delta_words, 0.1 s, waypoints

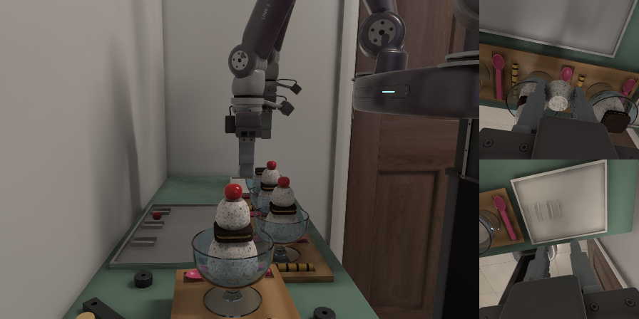R 77 104 1007, 0 100 0, -4 0 100, 31. L 15 150 720, -1 100 0, -5 0 100, 36. Base. Camera 272, 0 18 98, 100 -1 0

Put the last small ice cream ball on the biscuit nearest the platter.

R near 1 ccw 1 L right 32 up 21 away 74 tipaway 1 cw 10 close 2 B500500500
